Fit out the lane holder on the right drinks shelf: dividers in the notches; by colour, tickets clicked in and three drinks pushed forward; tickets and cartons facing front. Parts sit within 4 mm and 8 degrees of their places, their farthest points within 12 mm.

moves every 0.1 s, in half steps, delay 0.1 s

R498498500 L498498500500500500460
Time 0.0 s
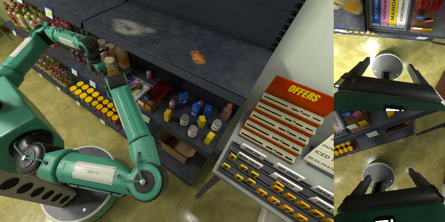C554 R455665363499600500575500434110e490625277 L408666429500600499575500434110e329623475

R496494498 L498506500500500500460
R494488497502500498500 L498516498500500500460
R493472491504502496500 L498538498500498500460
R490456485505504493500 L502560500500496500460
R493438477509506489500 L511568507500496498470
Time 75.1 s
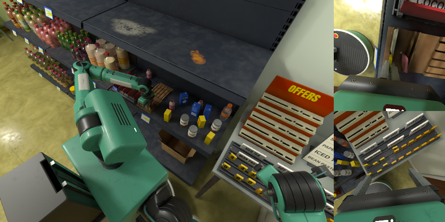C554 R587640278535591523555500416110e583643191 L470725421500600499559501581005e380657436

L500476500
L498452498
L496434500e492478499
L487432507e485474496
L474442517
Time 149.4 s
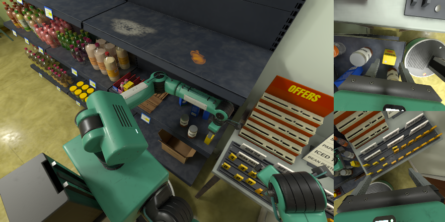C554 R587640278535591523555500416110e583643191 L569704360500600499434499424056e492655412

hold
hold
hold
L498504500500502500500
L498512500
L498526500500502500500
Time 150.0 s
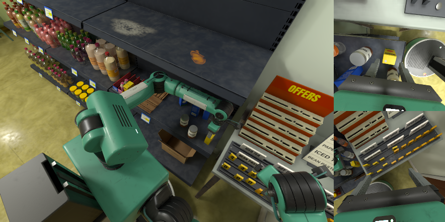C554 R587640278535591523555500416110e583643191 L568706361499600499434499425056e492656412

L498538500
L498544500
L498542500
L498530500
L498516500
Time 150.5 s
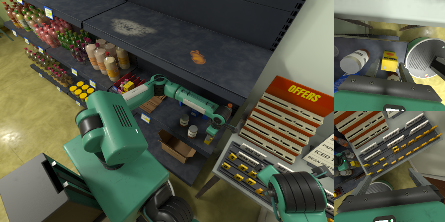C554 R587640278535591523555500416110e583643191 L568716361499600499433499425056e492662412

hold
L496500500
L498498500500500500482
L498498500
hold
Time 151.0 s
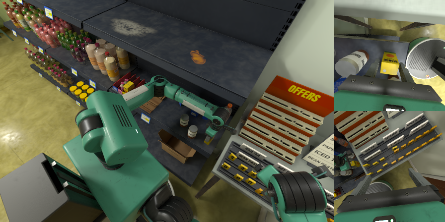C554 R587640278535591523555500416110e583643191 L568717361499600499433499425042e492663412

hold
hold
L498498500500500500495
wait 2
L498488500
L498474500e502480500
L498450498
L496428500
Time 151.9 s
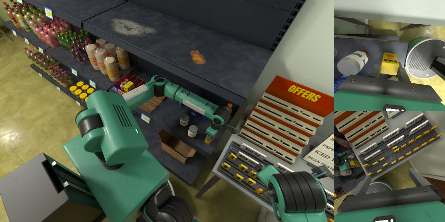C554 R587640278535591523555500416110e583643191 L568712361499600499433499425042e492659412

L494414503
L487412509500504500500
L472420523500510500500
L456436539500514498500
L434462559500520500500e439484555
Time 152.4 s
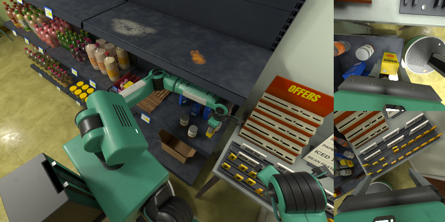C554 R587640278535591523555500416110e583643191 L563692365500600499429499430042e487649417

L417482575500526500500e422494565
L408494582500530500500e407500568
L404498585500532502500
L403498587500532502500
L403498587500532502500
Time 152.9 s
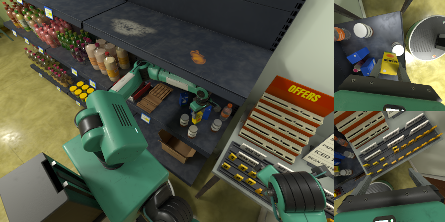C554 R587640278535591523555500416110e583643191 L539689387500600499412499452042e461649434

L403500587500532500500
L403500587500532500500
L401500589500532502500e378502529
L403498587500532502500
L403498587500532500500
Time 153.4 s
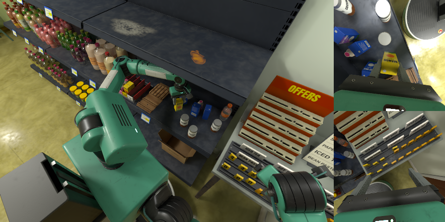C554 R587640278535591523555500416110e583643191 L513689410500600499402499480042e429652443

L405498587500532500500
L405498587500532500500
L405498587500532500500
L403500587500532500500e392498483
L403498587502532500500e399494477
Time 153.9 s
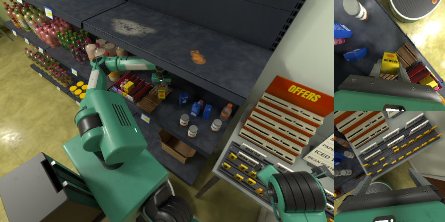C554 R587640278535591523555500416110e583643191 L490690431500600498400500507042e397653442

L405496587502532500500e407498474
L405498587500532502500e417500473
L405500587500532502500
L404498585500532500500
L406498582502532500500
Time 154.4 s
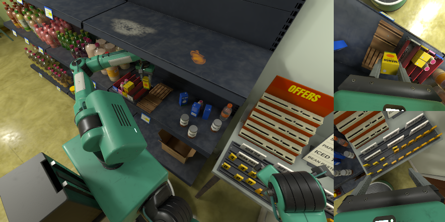C554 R587640278535591523555500416110e583643191 L461690457500600498408500539042e374653433

L410498580502530500500
L425498568500526500500
L441498553500520500500
L461506532502514500500
L480516516502508500500
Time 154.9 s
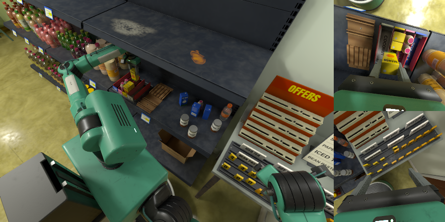C554 R587640278535591523555500416110e583643191 L443690473500600499418501557042e364653428

L493534507
L498546502
L500540498
L500524496
L500510498
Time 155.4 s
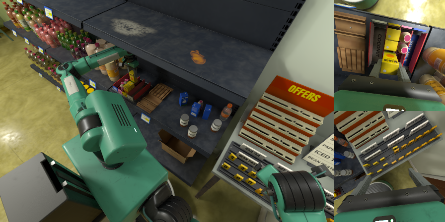C554 R587640278535591522555500416110e583643191 L442700474500600499419500559042e363655427

hold
hold
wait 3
L502496496
hold
hold
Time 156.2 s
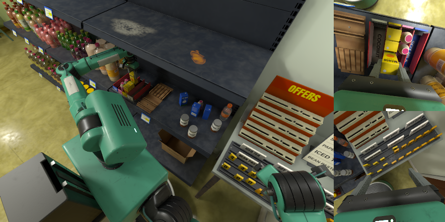C554 R587640278535591523555500416110e583643191 L442701474500600499419500558042e363655427

hold
L498504496500500502500
L497512494
L497518492
L497524494
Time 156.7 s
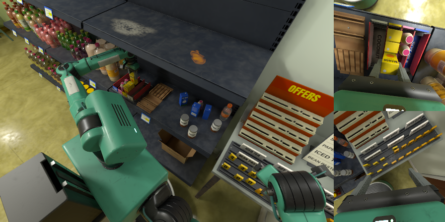C554 R587640278535591523555500416110e583643191 L442703473499600499419500559042e363655427

L495534494
L493544495
L493546495
L495540494
L498524496
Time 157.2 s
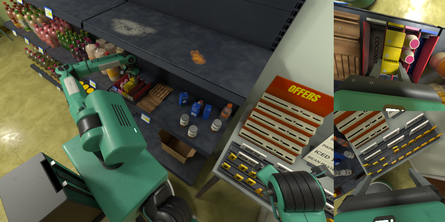C554 R587640278535591523555500416110e583643191 L441715472499600499419500558042e361656426

L500512498
hold
L500500498
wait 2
L500500498500500500510
L500500498500500500505
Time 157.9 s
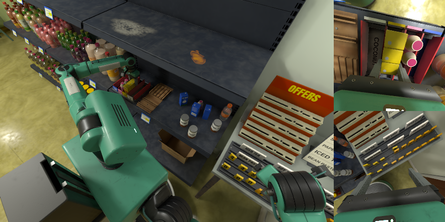C554 R587640278535591523555500416110e583643191 L441716472499600500419500558046e361656426

hold
hold
L498494500
L498486500
L500468498
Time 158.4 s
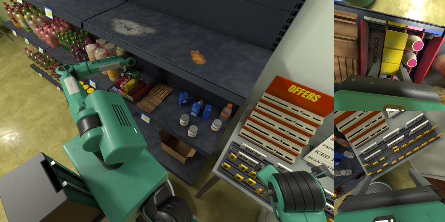C554 R587640278535591523555500416110e583643191 L441716472499600499419500558047e361656426

L500450498
L500442498
L502450500500496500500e505490506
L508466501500484500518e511492509
L512484503500470500500e513496511
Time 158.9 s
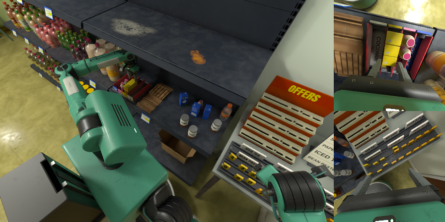C554 R587640278535591523555500416110e583643191 L442704472499600500416500554060e362654426

L521496504500456500500
L527498507500440500500
L533498509500428500500
L537498508500422500500
L539498508500418500500
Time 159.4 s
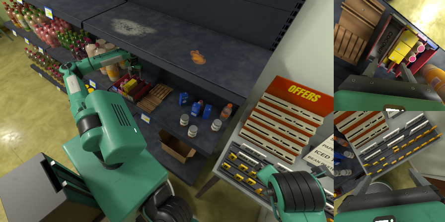C554 R587640278535591523555500416110e583643191 L448703474499600499400500508065e369655431

L537498508502418500500
L537498508502420500500
L537498508500422500500e536496518
L533500507500430500500e532496515
L527498505500442500500
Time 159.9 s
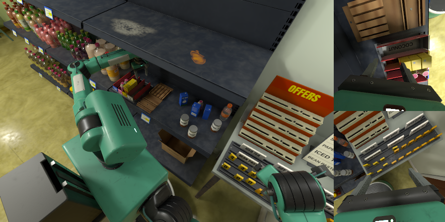C554 R587640278535591523555500416110e583643191 L459703477500600499421499438065e378656435

L517498504500460500500
L510498503500476500500
L504498500502488500500
hold
hold
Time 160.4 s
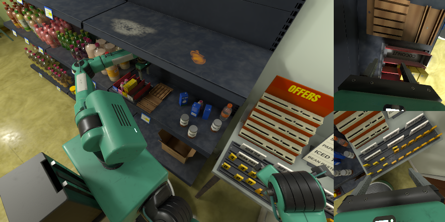C554 R587640278535591523555500416110e583643191 L462704478499600499441499419065e381656436

hold
L496498500500494500460
L488498501500486500460
L476498505500472500461
L466498506500456500500
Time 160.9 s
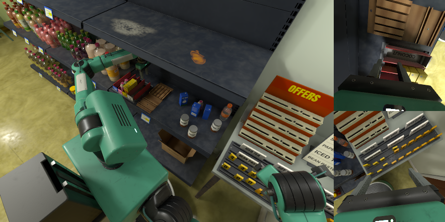C554 R587640278535591523555500416110e583643191 L461703478499600499448499415023e379656436

L455498509500440500500
L445498512500428500500
L439498515500422500500
L439498515500418500500
L439498515500416500500
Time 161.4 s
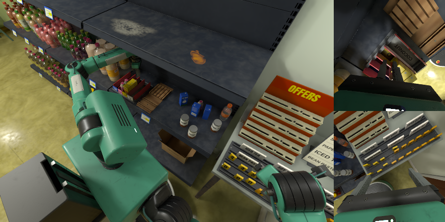C554 R587640278535591523555500416110e583643191 L446703482500600499515499401016e370656431

L439500515500418500500
L443498512500422500500
L447500512500428500500
L459508508500444500500
L470518505500460500500
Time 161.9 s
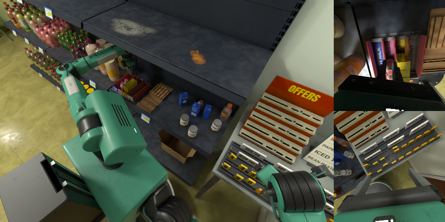C554 R587640278535591523555500416110e583643191 L431704486500600499574499433016e361655426

L484532502500478500500
L492544501500490500500
L496538500
L498522498
L500508498
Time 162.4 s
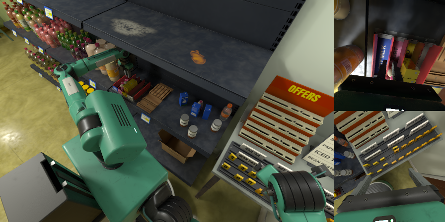C554 R587640278535591522555500416110e583643191 L429713486500600499581499441016e360656425

hold
hold
L500506498
L500516498
L500532498
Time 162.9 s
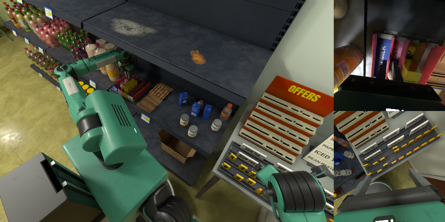C554 R587640278535591523555500416110e583643191 L429716486500600499581499441016e360656425

L500542498e502498504
L500534498
L500520500
L498510498
hold
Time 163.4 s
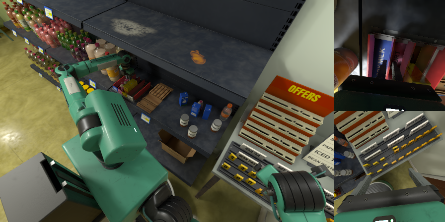C554 R587640278535591522555500416110e583643191 L429723486500600499581499441016e361656425

hold
L500498498502500500484
hold
L500498498500500500500
hold
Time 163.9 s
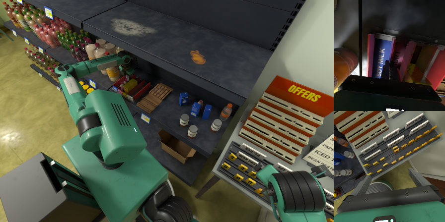C554 R587640278535591523555500416110e583643191 L429723486500600500581500441003e361656425

hold
L500502498
L500506498
L500508498
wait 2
L500502498
L500498498500500500511
hold
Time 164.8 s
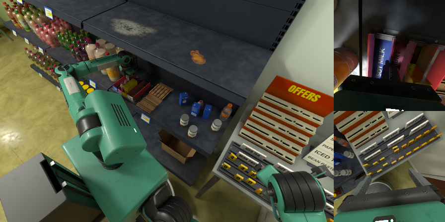C554 R587640278535591522555500416110e583643191 L429723486500600500581500441014e361656425

hold
hold
L498496498
L498488500
L500474500
L500452498
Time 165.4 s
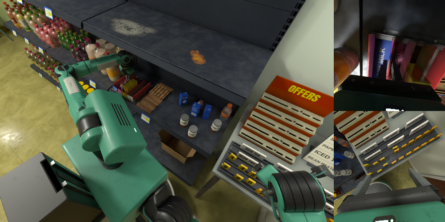C554 R587640278535591522555500416110e583643191 L429720486500600499581500441014e360656425

L500430498
L508420495
L519424488500500500538
L542446477
L565468469
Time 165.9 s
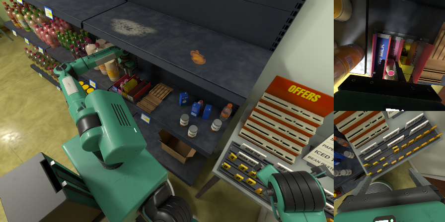C554 R587640278535591523555500416110e583643191 L436703483500600500581500441052e362654426

L590486456
L605496449e556504534
L613500444e564502535
L615496444
L614498442
